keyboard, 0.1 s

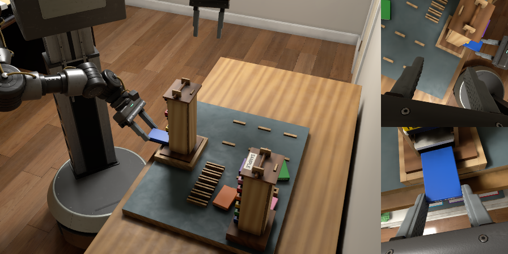R -134 867 1011, 64 72 -26, -38 0 -93, 47. L 49 553 1086, -7 91 -42, -99 0 17, 57. Base. Camera 1756, 0 64 77, 100 0 0

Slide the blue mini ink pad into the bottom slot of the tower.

R> d3 f1 s1 x6
